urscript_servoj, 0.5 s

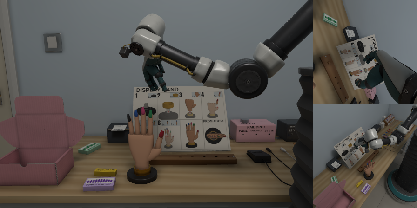R joints 34 10 82 -34 -106 31, 481 -413 290, -37 -19 -91, 54 -84 -4, 70, tips 15 4 124, 23 89 125, 7 89 125, -9 40 66, -21 39 60. Torso joints 459. Base. Camera 362 423 387, 15 -97 -18, -99 -15 -2
servoj([0.5937, 0.1673, 1.4245, -0.5992, -1.8547, 0.5372])
rq_move(70)
set_thumb([0.015, 0.004, 0.124])
set_index([0.023, 0.089, 0.125])
set_middle([0.007, 0.089, 0.125])
set_ring([-0.009, 0.040, 0.066])
set_little([-0.021, 0.039, 0.060])
set_torso([0.459])
set_base([0.000, 0.000, 0.0000])

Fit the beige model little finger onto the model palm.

halt
